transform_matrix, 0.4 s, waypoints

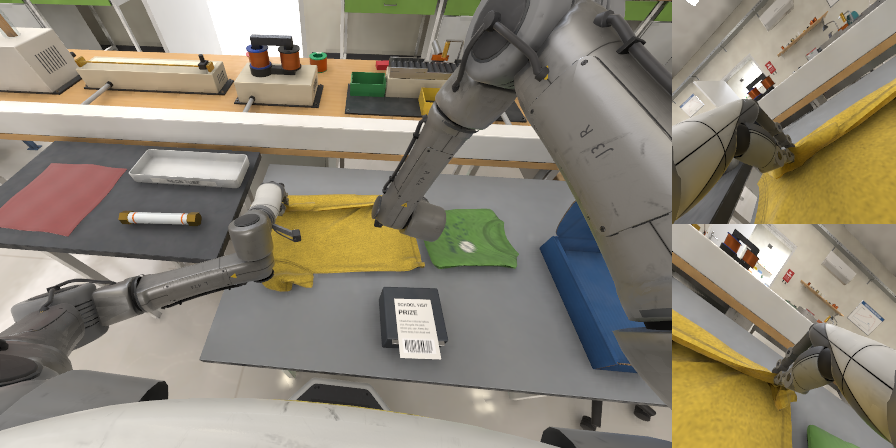R 668 -109 50, 44 2 -90, 89 7 44, 0, tips 18 46 135, 26 57 136, 2 53 135, -11 49 130. L 610 209 50, 48 4 -88, -87 -7 -48, 0, tips 17 -44 134, 25 -57 137, 4 -54 136, -11 -51 131. Base. Head 6 53. Camera 130 9 619, 60 6 -80, 10 -100 0
right matrix: -0.069 0.895 0.441 0.668 0.998 0.066 0.023 -0.109 -0.008 0.442 -0.897 0.050; gripper: 0.000; thumb: 0.018 0.046 0.135; index: 0.026 0.057 0.136; middle: 0.002 0.053 0.135; ring: -0.011 0.049 0.130
left matrix: 0.083 -0.873 0.481 0.610 -0.997 -0.072 0.042 0.209 -0.002 -0.483 -0.876 0.050; gripper: 0.000; thumb: 0.017 -0.044 0.134; index: 0.025 -0.057 0.137; middle: 0.004 -0.054 0.136; ring: -0.011 -0.051 0.131
base: 0.000 0.000 0.000
head: 0.099 0.919

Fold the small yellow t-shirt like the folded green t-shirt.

right matrix: -0.061 0.917 0.394 0.668 0.998 0.057 0.021 -0.110 -0.003 0.394 -0.919 0.043; thumb: 0.023 0.088 0.110; index: 0.019 0.029 0.123; middle: 0.006 0.041 0.128; ring: -0.011 0.052 0.131
left matrix: 0.083 -0.873 0.481 0.609 -0.997 -0.072 0.043 0.209 -0.003 -0.483 -0.876 0.046; thumb: 0.023 -0.085 0.111; index: 0.019 -0.031 0.123; middle: 0.006 -0.040 0.128
head: 0.099 0.918
